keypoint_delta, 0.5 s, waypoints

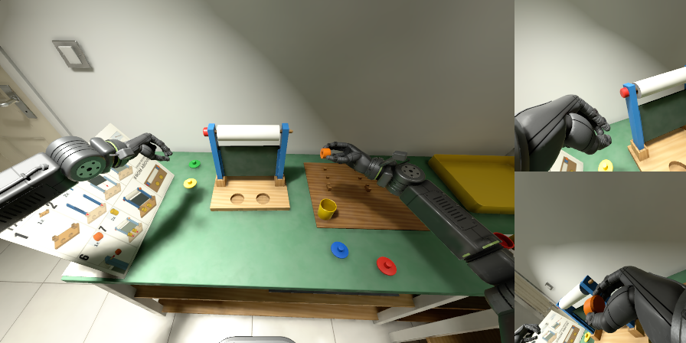R 207 361 436, -100 0 -1, -1 1 100, 23, tips 13 20 105, 20 55 106, 5 56 105, -8 36 47, -18 35 43. L -262 361 426, 49 82 29, 7 29 -95, 4, tips 13 -29 105, 20 -45 106, 5 -46 106, -8 -34 56, -18 -33 50. Base. Head 0 45. Camera 627, 0 71 71, 100 0 0

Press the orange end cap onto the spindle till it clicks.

R487498566501500514501499484t501517496i499491498m500493498r500500500l500500500 L470536557585422473585430466t500490498i499507499m499508498r500500499l500500499 B500500500 E499500
